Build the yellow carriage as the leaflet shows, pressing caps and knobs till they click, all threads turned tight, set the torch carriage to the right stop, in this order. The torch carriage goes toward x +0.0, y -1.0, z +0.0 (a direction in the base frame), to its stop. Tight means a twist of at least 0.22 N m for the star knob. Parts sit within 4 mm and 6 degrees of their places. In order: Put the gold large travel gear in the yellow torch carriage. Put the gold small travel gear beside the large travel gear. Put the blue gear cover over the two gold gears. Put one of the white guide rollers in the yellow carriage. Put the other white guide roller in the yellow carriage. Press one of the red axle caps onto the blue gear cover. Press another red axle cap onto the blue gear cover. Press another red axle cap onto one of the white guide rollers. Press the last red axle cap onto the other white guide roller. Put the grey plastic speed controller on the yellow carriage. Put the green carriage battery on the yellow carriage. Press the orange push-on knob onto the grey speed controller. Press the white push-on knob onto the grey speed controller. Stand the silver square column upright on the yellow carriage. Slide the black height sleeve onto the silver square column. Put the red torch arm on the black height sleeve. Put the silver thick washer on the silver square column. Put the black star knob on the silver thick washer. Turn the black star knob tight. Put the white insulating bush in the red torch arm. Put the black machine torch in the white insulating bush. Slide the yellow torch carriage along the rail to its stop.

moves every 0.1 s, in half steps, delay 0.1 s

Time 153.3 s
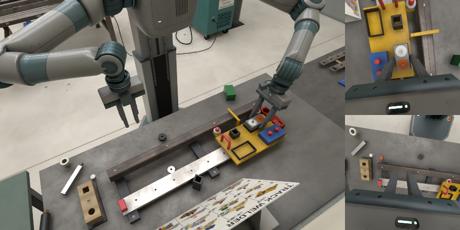C549 R453646368500600500589500546027e368584375 L580689398477597488453499588054e632601481

L500464503e505478497
L500440510502504499500e510464500
L495426523502508496500e514452502
L487442558503512493500
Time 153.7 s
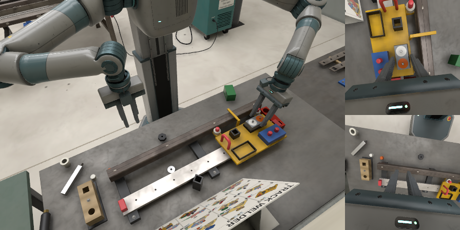C549 R453646368500600500589500546027e368584375 L580683399477597489454499589054e633596481

L478470592505518489540
L472496619506520488540
L469504625506522488532
L467510629506522488500
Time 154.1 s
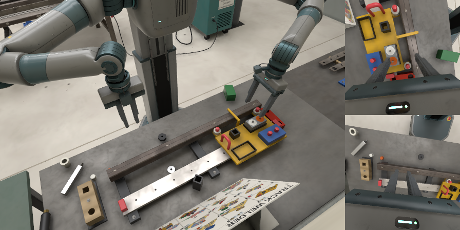C549 R453646368500600500589500546027e368584375 L577677411481598492462500592094e636593486

L466510628503522488500e512500541
L467510629503522488500
L468510627503522488500
L469512628505522487500
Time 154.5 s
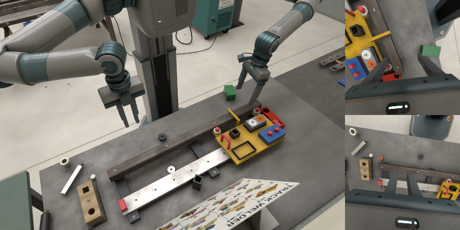C549 R453646368500600500589500546027e368584375 L571679436489599496476501597102e638594496

L468516624505522487500
L474532607503520488500e496528515
L478548587502518489500
L487556554501514492500
